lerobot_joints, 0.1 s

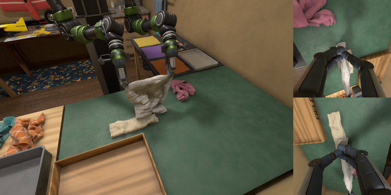R joints -36 16 90 -36 -64 -135, 595 56 224, 25 0 -97, -96 10 -24, 0, tips 0 -7 141, 12 -2 145, -12 -4 143. L joints 12 5 105 21 -60 152, 598 293 224, 25 0 -97, 95 -22 24, 0, tips 0 7 144, 12 -2 146, -12 -3 146. Torso joints 752. Base. Camera 1090 9 600, -68 21 -70, 33 94 -4
{"right_j1.pos": -36.0, "right_j2.pos": 16.4, "right_j3.pos": 89.8, "right_j4.pos": -35.7, "right_j5.pos": -64.4, "right_j6.pos": -134.7, "right_grip.pos": 0, "right_thumb_x.pos": 0.0, "right_thumb_y.pos": -7.1, "right_thumb_z.pos": 141.4, "right_index_x.pos": 11.5, "right_index_y.pos": -2.5, "right_index_z.pos": 144.7, "right_middle_x.pos": -11.5, "right_middle_y.pos": -3.9, "right_middle_z.pos": 143.2, "left_j1.pos": 12.5, "left_j2.pos": 4.5, "left_j3.pos": 105.4, "left_j4.pos": 21.2, "left_j5.pos": -59.6, "left_j6.pos": 151.6, "left_grip.pos": 0, "left_thumb_x.pos": 0.0, "left_thumb_y.pos": 7.1, "left_thumb_z.pos": 144.2, "left_index_x.pos": 11.5, "left_index_y.pos": -2.4, "left_index_z.pos": 145.6, "left_middle_x.pos": -11.5, "left_middle_y.pos": -2.8, "left_middle_z.pos": 146.5, "t1.pos": 752.4, "forward.pos": 0.0, "left.pos": 0.0, "turn_left.pos": 0.0}

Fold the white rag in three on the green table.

{"right_j1.pos": -37.2, "right_j2.pos": 14.3, "right_j3.pos": 91.0, "right_j4.pos": -35.2, "right_j5.pos": -66.0, "right_j6.pos": -133.9, "right_grip.pos": 0, "right_thumb_x.pos": 0.0, "right_thumb_y.pos": 10.2, "right_thumb_z.pos": 131.5, "right_index_x.pos": 11.5, "right_index_y.pos": -18.4, "right_index_z.pos": 134.6, "right_middle_x.pos": -11.5, "right_middle_y.pos": -16.3, "right_middle_z.pos": 135.4, "left_j1.pos": 12.9, "left_j2.pos": 1.9, "left_j3.pos": 106.8, "left_j4.pos": 20.9, "left_j5.pos": -60.5, "left_j6.pos": 151.3, "left_grip.pos": 0, "left_thumb_x.pos": 0.0, "left_thumb_y.pos": -18.1, "left_thumb_z.pos": 129.2, "left_index_x.pos": 11.5, "left_index_y.pos": 16.3, "left_index_z.pos": 134.7, "left_middle_x.pos": -11.5, "left_middle_y.pos": 18.3, "left_middle_z.pos": 134.2, "t1.pos": 752.4, "forward.pos": -0.1, "left.pos": 0.0, "turn_left.pos": 0.0}
